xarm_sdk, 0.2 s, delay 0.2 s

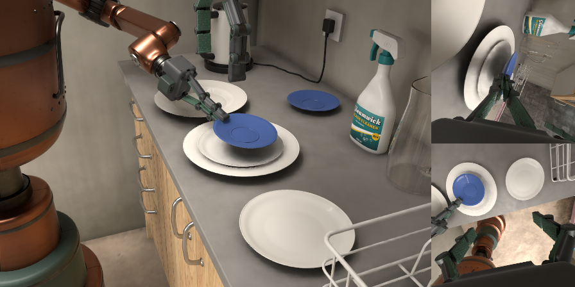R 438 -343 275, 0 0 -100, 0 -100 0, 138. L 521 -137 71, 46 -79 -41, 21 -35 91, 2. Camera 209 -935 495, 31 81 -50, 94 -35 0
right.set_servo_cartesian([438.2, -342.6, 274.9, -180.0, 0.0, -0.1])
right.set_gripper_position(850)
left.set_servo_cartesian([520.7, -137.4, 71.1, 114.3, 0.1, 30.5])
left.set_gripper_position(12)

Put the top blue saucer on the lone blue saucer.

right.set_servo_cartesian([438.2, -342.5, 274.7, -180.0, 0.1, -0.1])
left.set_servo_cartesian([596.1, -97.0, 91.0, 113.1, -0.2, 39.4])
left.set_gripper_position(0)
